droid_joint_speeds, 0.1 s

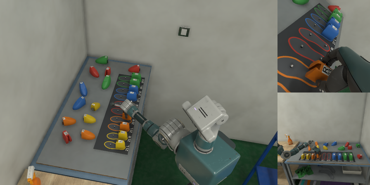R joints -21 21 84 78 -8 -75 58, -74 -712 82, 0 0 -100, -73 -68 0, 32, tips 14 22 124, 24 69 126, 6 68 126, -10 43 56, -22 41 51. Torso joints 903. Base. Camera 699 340 1519, -46 -57 -68, -81 58 7

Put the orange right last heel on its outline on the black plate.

[-0.01, 0.01, 0.01, -0.03, 0.01, 0.02, 0.00, 0.83, 0.000, 0.000, 0.000, 0.000, 0.000, 0.000, 0.000, 0.000, 0.000, 0.000, 0.000, 0.000, 0.000, 0.000, 0.000, 0.000, 0.000, 0.000, 0.00]
